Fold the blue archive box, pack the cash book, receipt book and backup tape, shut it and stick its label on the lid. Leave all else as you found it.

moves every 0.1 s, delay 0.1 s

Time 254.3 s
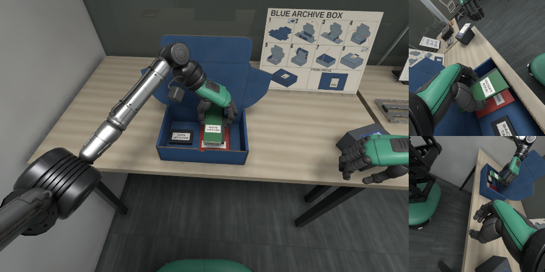C552 R590604301499600501406499534026t515526625i521568625m504568625r488568622l473570609e620567214 L509608346500600499400500507053t514490624i521423625m504423625r487422621l473410609e439579286 E500545

hold
hold
L500499500
L500499501
Lt502478497m500508497r500502500
hold
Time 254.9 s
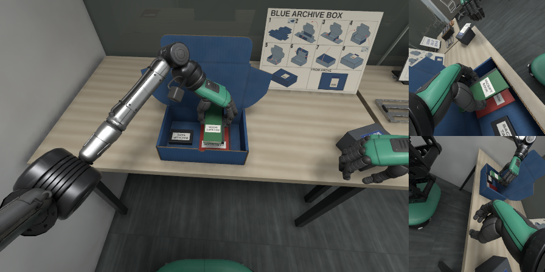C552 R590604301499600501406499534026t515526625i521568625m504568625r488568622l473570609e620567214 L509608346500600499400500507053t514490624i521423625m504423625r487422621l473410609e439579285 E500545

hold
L503506505
L505514511
L505525510
L503532505500499500500
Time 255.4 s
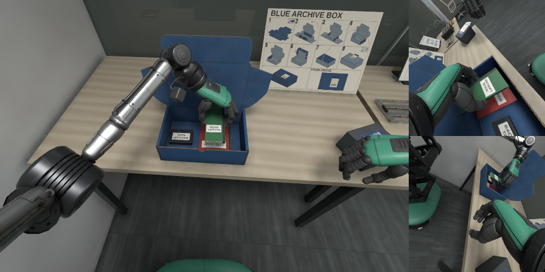C552 R590604301499600501406499534026t515526625i521568625m504568625r488568622l473570609e620567214 L510611348500600499400500507053t515491624i521423625m504423625r487423622l473410609e441578286 E500545

L500535500
L499531499t500477497m500508498
L500524499
L501517500
L500509500
